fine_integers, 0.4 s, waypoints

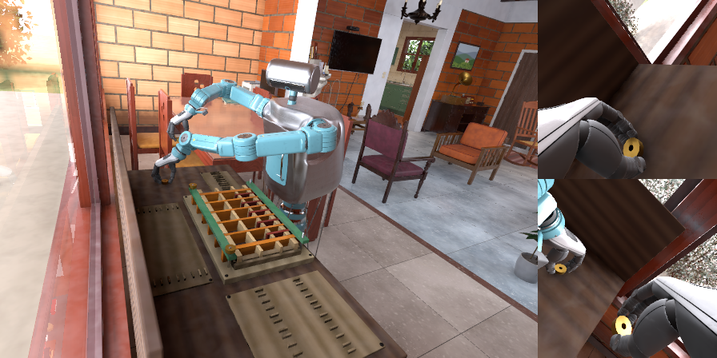R 528 -316 132, 0 0 -100, 100 -1 0, 23, tips 15 27 124, 24 65 125, 6 65 125. L 627 -135 -5, 0 0 -100, -96 27 0, 26, tips 15 -25 125, 24 -65 126, 7 -66 126. Base. Camera 840 1109 586, -47 -79 -40, -88 46 13
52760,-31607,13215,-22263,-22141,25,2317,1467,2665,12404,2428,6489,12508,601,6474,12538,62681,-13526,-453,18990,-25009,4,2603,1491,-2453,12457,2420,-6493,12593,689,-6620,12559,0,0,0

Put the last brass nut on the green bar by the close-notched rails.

52122,-28783,13383,-19936,-24258,17,854,1516,3682,12148,2346,5964,12359,574,6036,12374,62307,-12498,3318,19319,-24756,1,883,1593,-3456,12253,2320,-6295,12493,590,-6100,12445,-1,18,0
